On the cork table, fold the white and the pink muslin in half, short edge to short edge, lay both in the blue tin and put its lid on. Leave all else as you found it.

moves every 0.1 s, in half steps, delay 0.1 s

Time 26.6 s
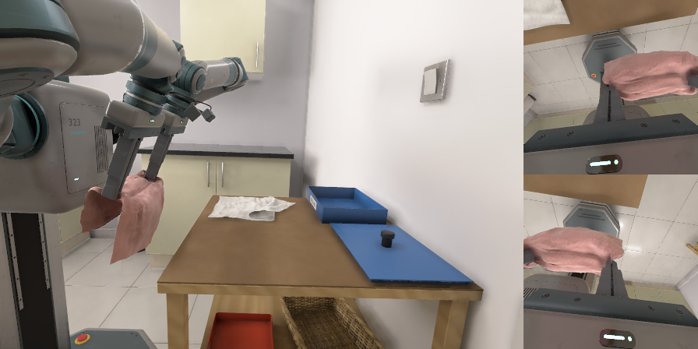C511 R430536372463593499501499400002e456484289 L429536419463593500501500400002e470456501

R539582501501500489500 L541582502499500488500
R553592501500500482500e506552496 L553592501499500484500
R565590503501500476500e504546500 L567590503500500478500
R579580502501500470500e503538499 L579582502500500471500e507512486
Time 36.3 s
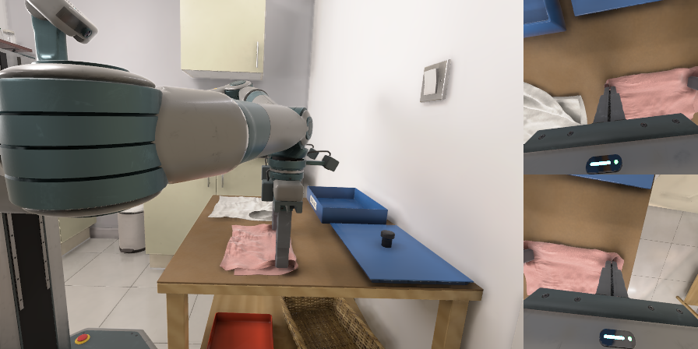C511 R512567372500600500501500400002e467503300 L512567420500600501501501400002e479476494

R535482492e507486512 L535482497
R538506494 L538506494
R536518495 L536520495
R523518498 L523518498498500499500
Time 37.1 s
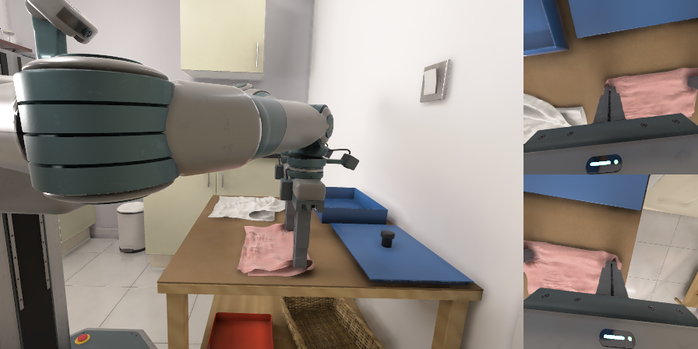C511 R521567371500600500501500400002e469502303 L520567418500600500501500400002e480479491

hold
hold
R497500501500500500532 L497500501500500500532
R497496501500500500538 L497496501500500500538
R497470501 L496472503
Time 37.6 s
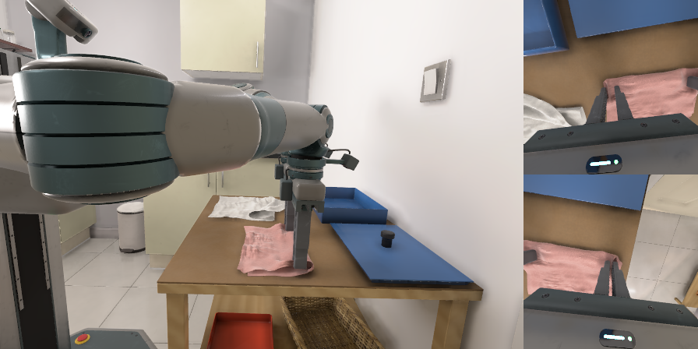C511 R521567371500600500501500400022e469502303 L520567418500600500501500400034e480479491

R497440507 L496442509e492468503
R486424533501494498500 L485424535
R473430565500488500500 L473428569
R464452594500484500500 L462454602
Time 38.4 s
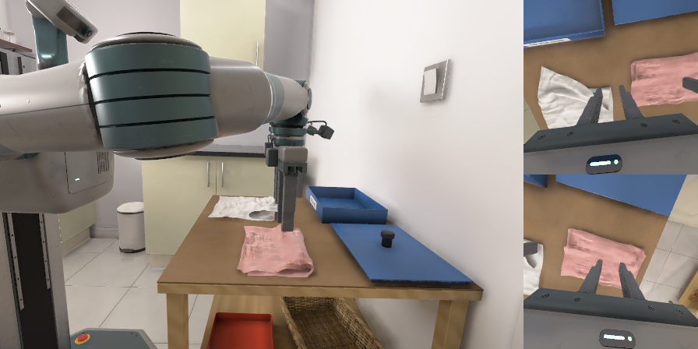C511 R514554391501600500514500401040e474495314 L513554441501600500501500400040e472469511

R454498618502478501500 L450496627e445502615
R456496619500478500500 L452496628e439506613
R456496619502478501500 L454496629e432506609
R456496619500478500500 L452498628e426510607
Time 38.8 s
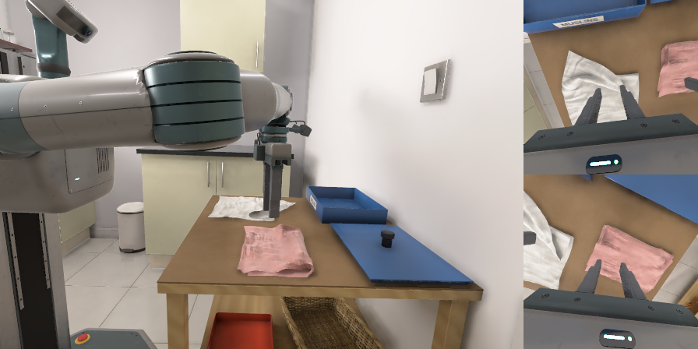C511 R506554411500600500527500404044e480494329 L505554463501600500501500400044e463468532

R455498616502478501500 L452498628e422514602
R455506616500476500500 L451504625e418520601
R457516612500476500500 L454514620e423532592
R463528595501480498500 L460524601e433530574
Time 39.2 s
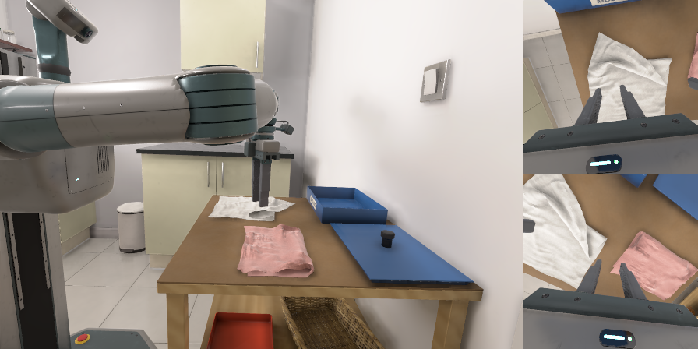C511 R499554432500600500539500408044e484494346 L497554485501600500501500400044e449470550

R471534575503486499500 L469530578
R482526542503492499500 L481522544
hold
hold
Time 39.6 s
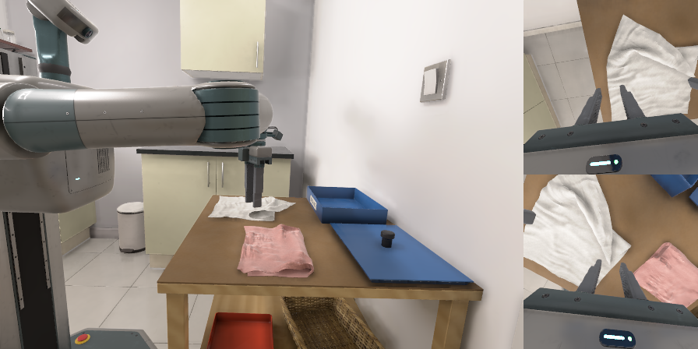C511 R495559444500600500547500412044e485496359 L493559497501600500501500400044e439475561

L496498498500500500500
hold
hold
hold
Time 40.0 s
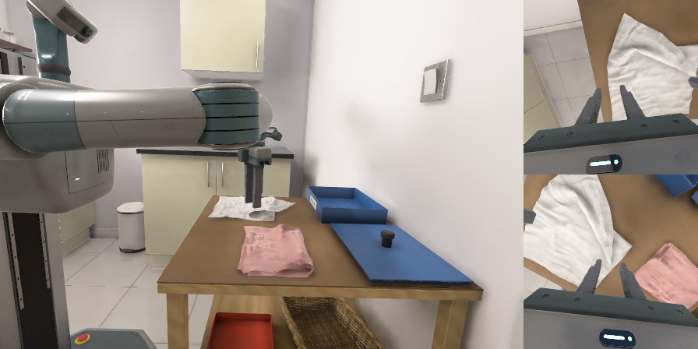C511 R495560444500600500547500412044e485497360 L493559498501600500501500400044e439476562

L499498497
R498498495 L500496496
hold
hold
L499498497
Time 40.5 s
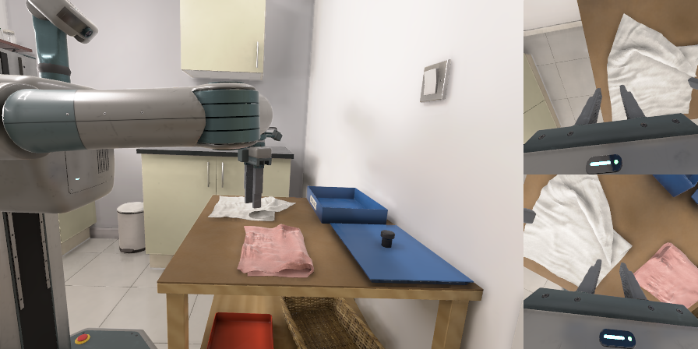C511 R495560444500600500547500412044e485497359 L493559497500600500501500400044e439476562

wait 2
R497516496500498500496
R495534496
R493548497
R495546497
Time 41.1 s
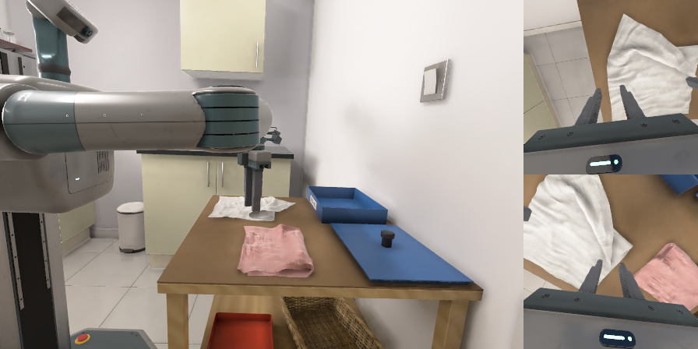C511 R495563444500600500548500412040e485498359 L493559497501600500501500400044e439476562

R495530497
hold
R499502497500500500500
R498500499500500500480
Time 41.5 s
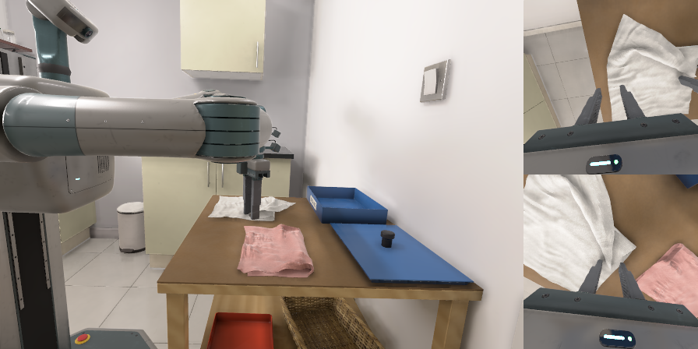C511 R494568443500600500548500412040e485502359 L493559497501600500501500400044e439476562

hold
R498498499
hold
R499496497500500500480
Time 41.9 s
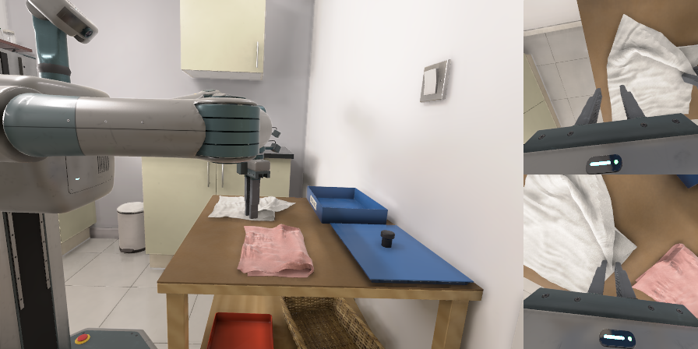C511 R494569444500600500548500412020e485502359 L493559497501600500501500400044e439476562

hold
hold
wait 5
R510474498500496500500
R523452498500492500500
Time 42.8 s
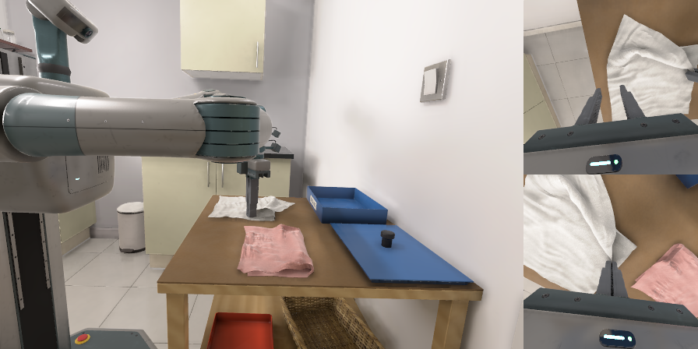C511 R494568443500600500548500412002e485502359 L493559497501600500501500400044e439476562

R548438497500488500500
R569444495500484500500
R588458493500480500500
R599474492501478498500
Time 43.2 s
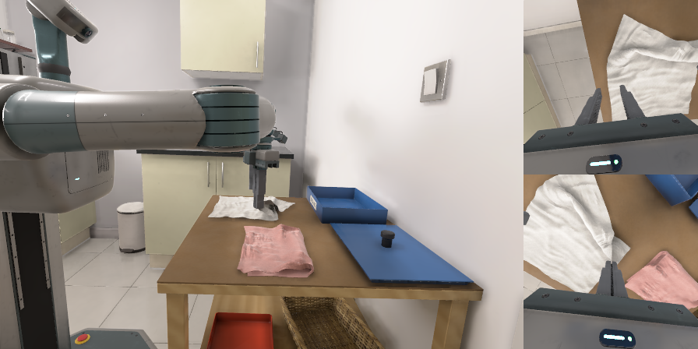C511 R501560443499600500553500415002e485497360 L493559497501600500501500400044e439476562

R599494492501478498500
R597510491501478498500
R586530492501480498500
R576544494501480498500
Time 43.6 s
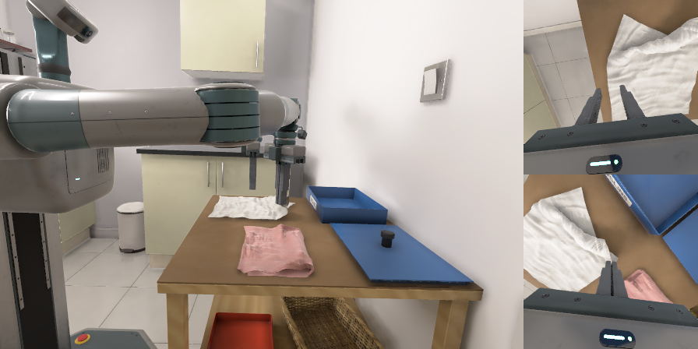C511 R518558442499600500563501423002e485496364 L493559497501600500501500400044e439476562

R565550494501482498500
R554546495499484497500
R535532497
hold
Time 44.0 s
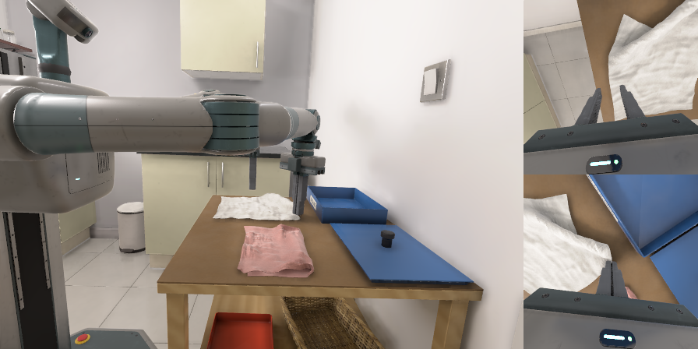C511 R530565441498600500571501430002e485501369 L493559497501600500501500400044e439476562

hold
R499498497501500498500
R497498496
hold
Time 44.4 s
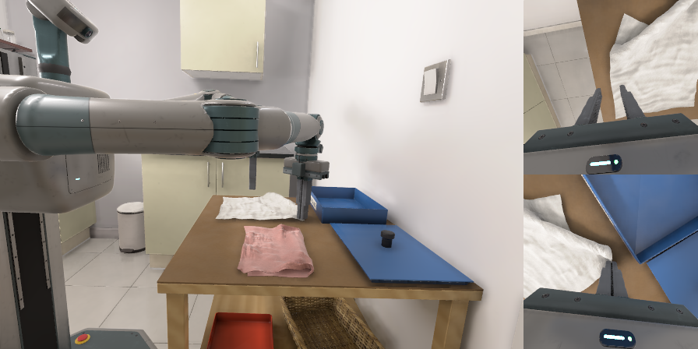C511 R532568441500600500573500431002e485502371 L493559497501600500501500400044e439476562

hold
R498498499500500500524
hold
hold
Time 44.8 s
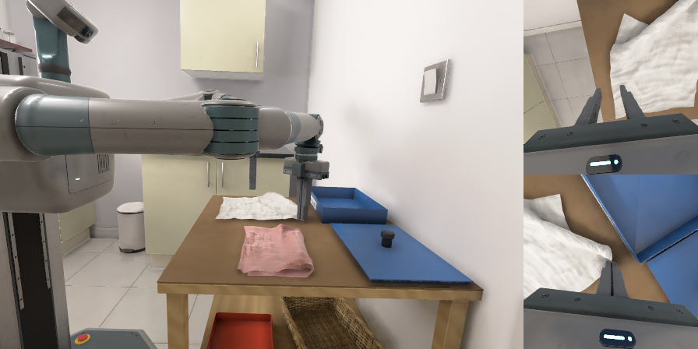C511 R532568441500600500573500431009e485502370 L493559497501600500501500400044e439476562

hold
R496488498500500500508
R496460498
R490434497500504500500 L499498497
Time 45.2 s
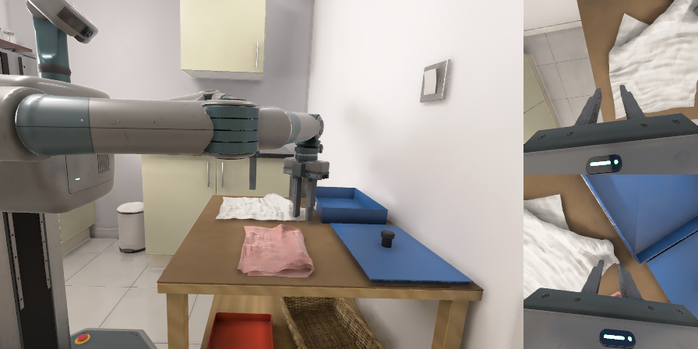C511 R532568441500600500573500431034e485502370 L493559497501600500501500400044e439476562

R474426499500518500500 L501496494
R455440496500530500500 L504496491500498500500
R442462496502540501500 L506498487
R436482496502544501510 L508498488500496500500
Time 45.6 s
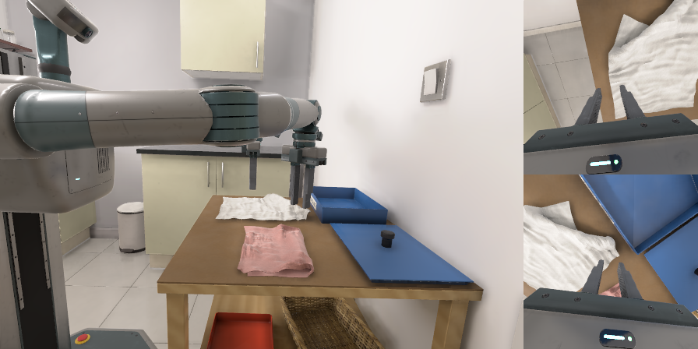C511 R529557441500600500567500426034e485496369 L493559497500600500501500400044e440475561

R434492495500546500500 L508498488
R433494497500546500500 L508498488500496500500
R433494497500548500500 L508498488
R430496497501548503500 L506498487
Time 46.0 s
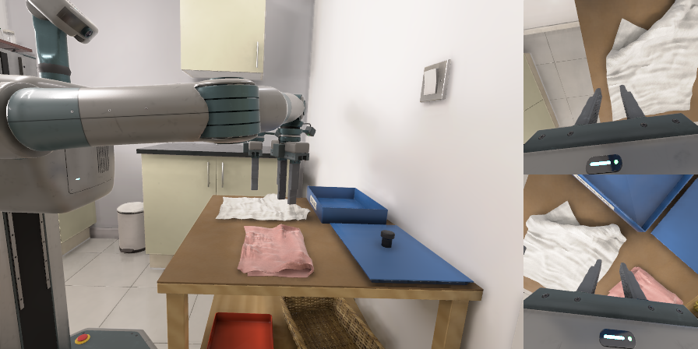C511 R518555441501600500545500411044e485494363 L495559495500600500503500400044e442475560

R428506498501548503500 L505500489502498501500
R426516498501544503500 L504502491
R428528497499538502500 L503504495
R439530497500530500500 L502506496
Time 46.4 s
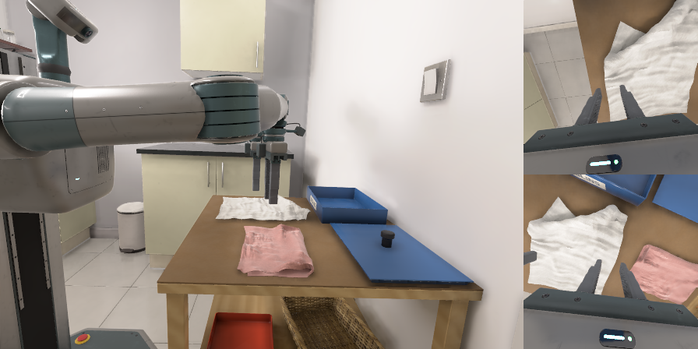C511 R507556441500600500519500402044e485495359 L496559493500600500505500400044e444475558

R460522496 L499504497
hold
hold
hold
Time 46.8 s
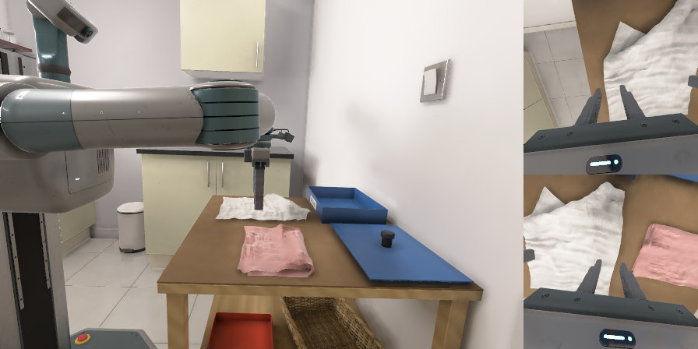C511 R499560441501600500506500400044e485497357 L497560493500600500505500400044e444475557

R496516498499502502500 L497514501
R495534497499504502500 L497530501498500499500
R493546497 L496544503
R495544497502504501500 L496544500498502499500
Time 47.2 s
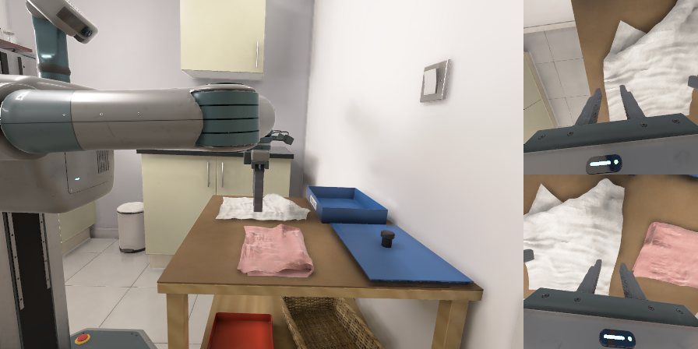C511 R499562441500600500505500400044e485498357 L496562493500600500505500400044e444477558

R495536497 L496536500
R496528498500502500486 L496526498501502498485e510510494
R497514501 L497514496
R497506505500500500485 L499504493500500500486
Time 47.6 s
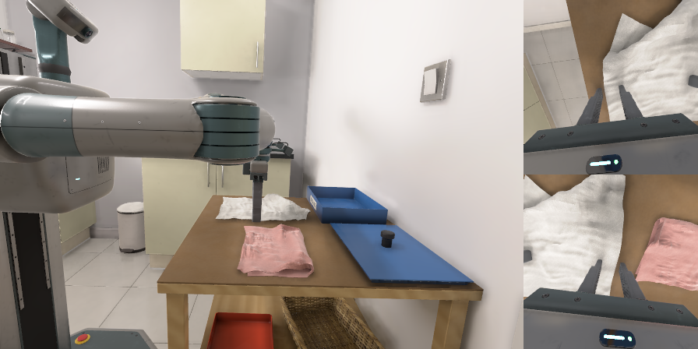C511 R498569440499600500503500400029e485503356 L496569494500600499504499400028e445480558

R498504508 L498502490
R499504506500500500493 L500502491500500500493
R499504506500500500493 L499502488500500500493
R498504504 L500502491
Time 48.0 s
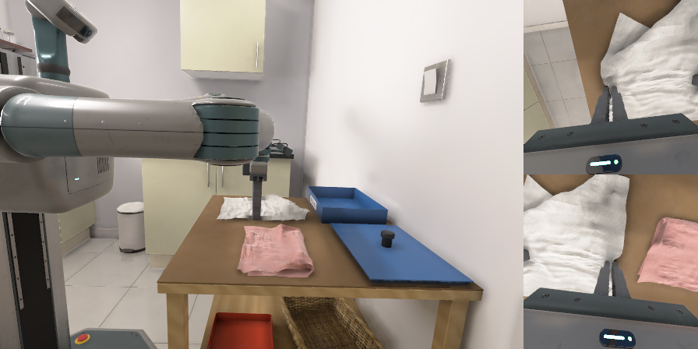C511 R498570442499600500503501400006e485503358 L496570492500600499504499400006e446480558

R499502502500500500495 L499502493502500501495
L500500496
hold
hold
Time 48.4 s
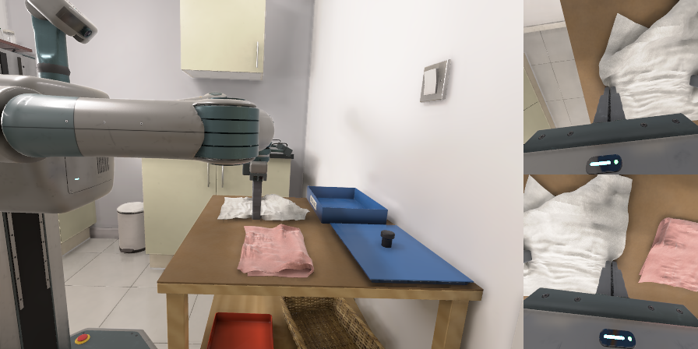C511 R498570443499600500503500400002e485503358 L496570491500600500504500400002e447479557

R491476500 L490474497
R482450500e499466502 L480450499
R465426503 L464426501
R448416506 L449416504
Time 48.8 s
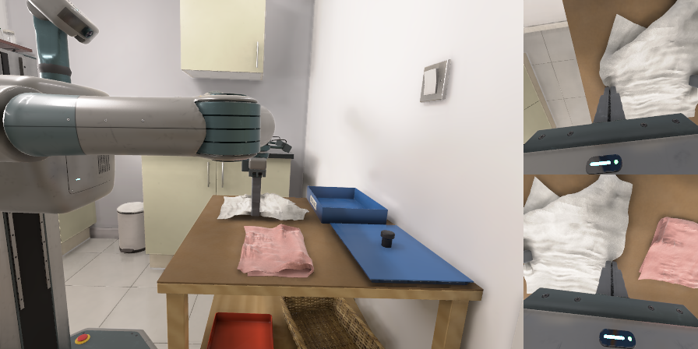C511 R497565443499600500503501400002e485501358 L495565491500600500504500400002e446478557

R430422511500502500500 L435420511500502500500
R420428515 L424428515e444474533
R410438517498502504500 L414438517501504503500e441478534
R404444516497502505500 L408446516500504504500e442484532
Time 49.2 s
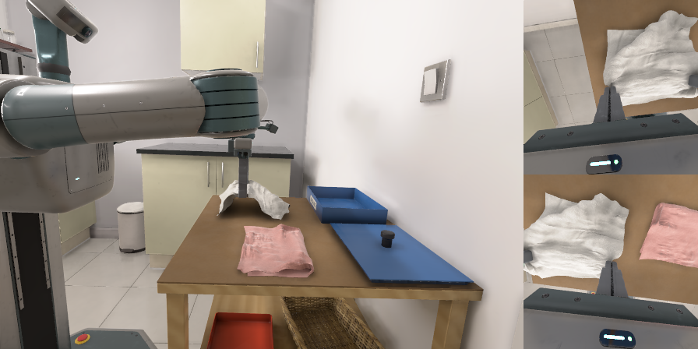C511 R485552445500600501502501400002e485492360 L484552493501600499503499400002e437473562

R398454513498502508500 L403456513500502509500e449490529
R396462508501502512500 L400464510500502513500
R395472505501502516500 L396474503500500518500
R395480501499502520500 L395480501499502520500
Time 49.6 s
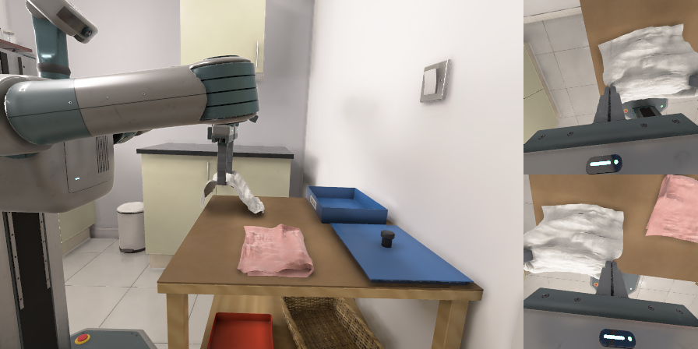C511 R468545448496600500501500400002e484487364 L468545496496600499501500400002e427471568

R394486498499500521500 L394484498500500522500
R395486496499500524500 L395486496499500524500e477500511
R397484497499500524500 L397484497501500525500e480498508
R402478497500500527500e500512513 L401480494500500527500e483496507
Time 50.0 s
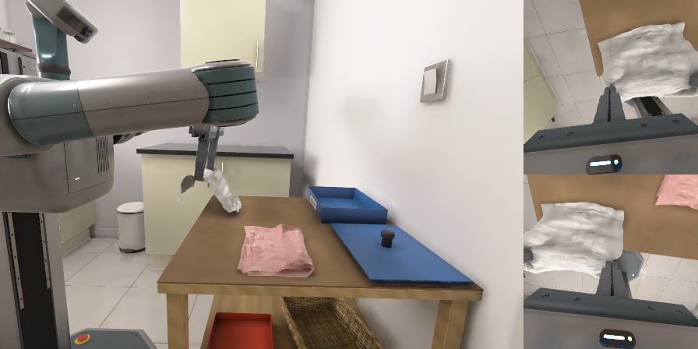C511 R451542448483599500500500400002e484487367 L450543496484599499501500400002e422471571

R404474496500500529500e500512513 L404474496500500529500e486498506
R410468497501500529500 L410470497499500530500e489498504
R421468498500500529500 L422468496500500529500
R437470496499500526500 L436470496499500526500
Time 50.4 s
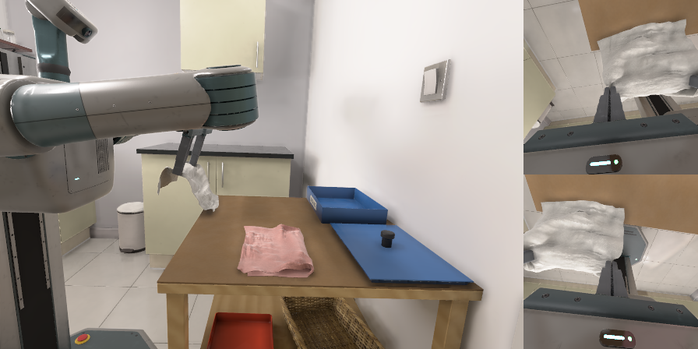C511 R435538448468595500500500400002e484489369 L435539496469595499501500400002e419470572

R459478498500500518500 L460478496500500518500
L479488499
hold
hold
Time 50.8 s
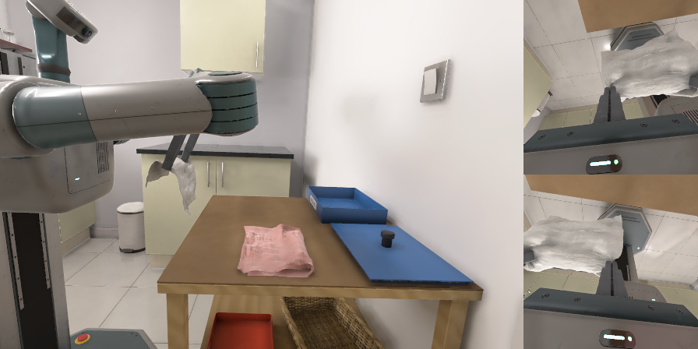C511 R429535448459591500500500400002e484491370 L428535496459591499501500400002e418470572

hold
hold
hold
hold
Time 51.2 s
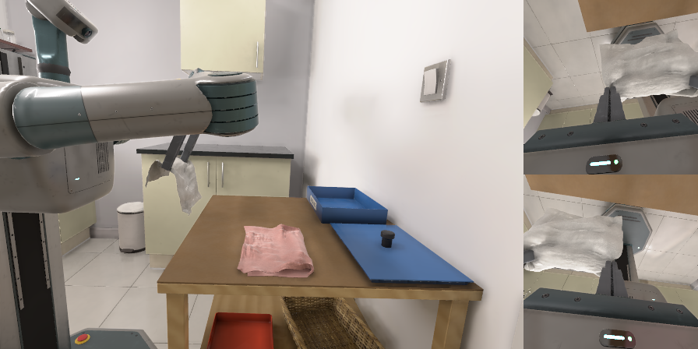C511 R429535448459591500500500400002e484491370 L428535496459591499501500400002e418470572

hold
hold
hold
hold
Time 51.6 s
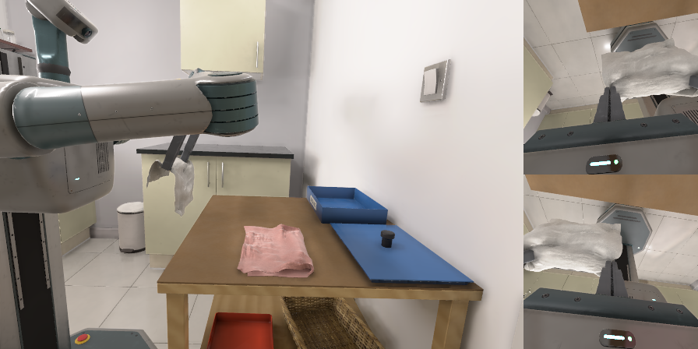C511 R429535448459591500500500400002e484491370 L428535496459591499501500400002e418470572

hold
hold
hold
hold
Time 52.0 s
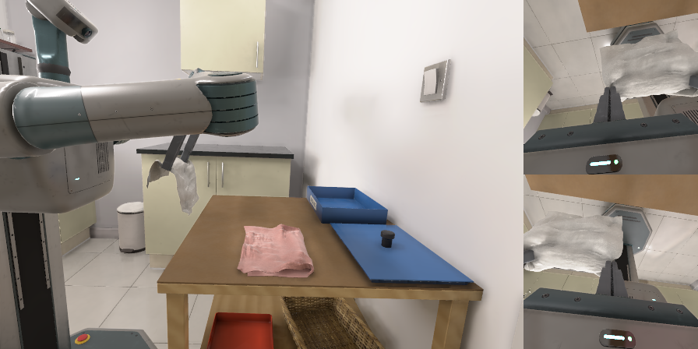C511 R429535448459591500500500400002e484491370 L428535496459591499501500400002e418470572

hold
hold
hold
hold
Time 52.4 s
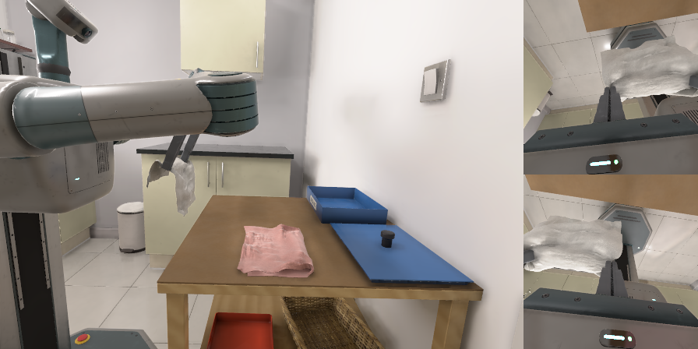C511 R429535448459591500500500400002e484491370 L428535496459591499501500400002e418470572

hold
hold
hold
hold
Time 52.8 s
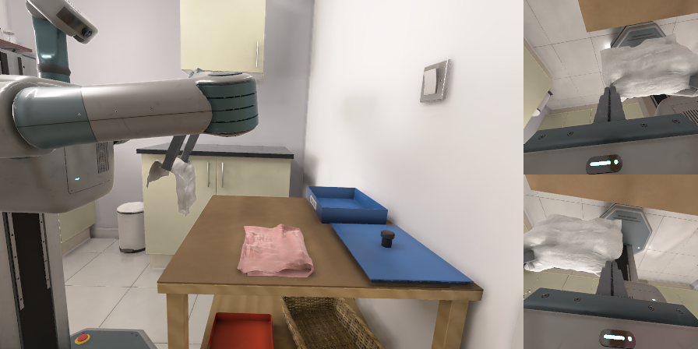C511 R429535448459591500500500400002e484491370 L428535496459591499501500400002e418470572

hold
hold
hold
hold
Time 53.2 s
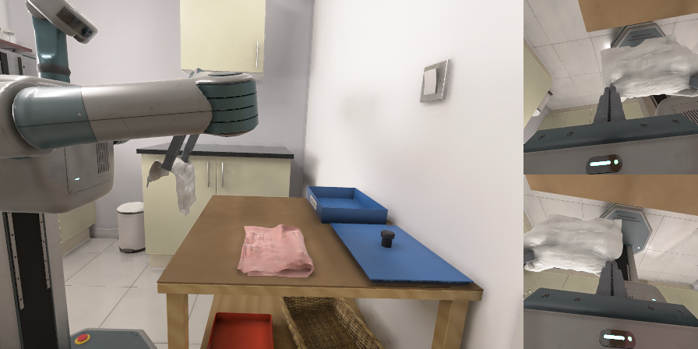C511 R429535448459591500500500400002e484491370 L428535496459591499501500400002e418470572

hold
R510524498500500496500 L510524498501500494500
R523552498499500488500 L523552498500500487500
R538580499500500482500 L538578499501500480500
